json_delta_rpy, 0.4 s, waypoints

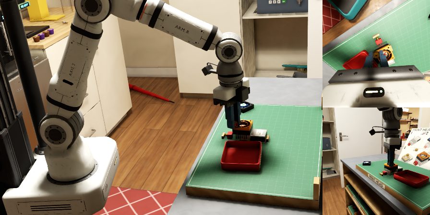R 576 -16 91, 0 0 -100, 61 79 0, 18. Camera 549 -1164 685, -14 90 -42, 99 9 -12

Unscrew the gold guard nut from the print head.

{"arm": {"position": {"x": 0.9, "y": -0.1, "z": 0.1}, "rotation": {"roll": -0.4, "pitch": 0.1, "yaw": 24.6}, "grip": 0.30}}
